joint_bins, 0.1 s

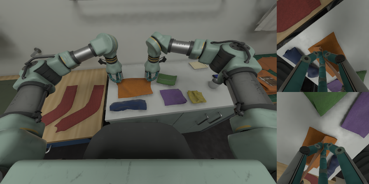R joints 94 22 -94 88 -122 104 30, 552 -80 519, 7 1 -100, -100 -6 -7, 0, tips 0 -8 148, 5 4 147, -5 4 148. L joints 83 29 -76 95 124 -123 -70, 537 135 523, 6 -1 -100, 100 7 6, 0, tips 0 7 148, 4 -6 148, -6 -5 148. Torso joints 324. Base. Head 0 52. Camera 103 0 951, 62 0 -79, 0 -100 0

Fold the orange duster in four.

127 124 126 118 130 128 121 35 128 128 128 128 128 128 128 128 128 126 125 128 117 129 127 121 37 128 128 128 128 128 128 128 128 128 128 128 128 128 128 128
